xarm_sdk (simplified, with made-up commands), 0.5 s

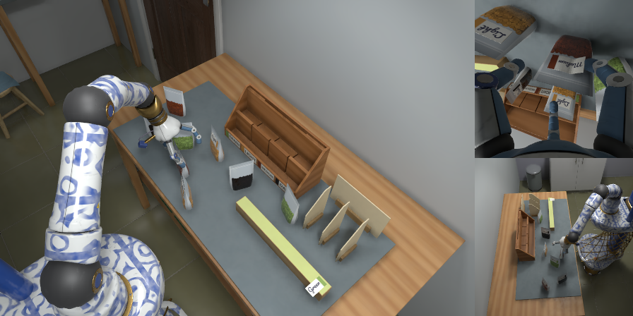R 513 280 129, 22 -34 -91, 66 74 -12, 102, tips 0 -59 146, 51 29 147, -52 30 146. Base. Camera 134 -408 1078, 41 45 -79, 74 -67 0
arm.set_servo_cartesian([513.2, 280.2, 128.5, -172.7, 22.9, 141.0])
arm.set_gripper_position(612)
arm.move_thumb(0.0, -58.9, 146.3)
arm.move_index(51.2, 29.4, 147.0)
arm.move_middle(-51.8, 29.5, 146.1)
base.move(0.0, 0.0, 0.0)

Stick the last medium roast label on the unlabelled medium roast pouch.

arm.set_servo_cartesian([530.9, 290.1, 125.3, -176.9, 22.0, 159.3])
arm.move_thumb(0.0, -58.4, 146.2)
arm.move_index(51.3, 29.5, 146.1)
arm.move_middle(-51.5, 29.3, 146.1)
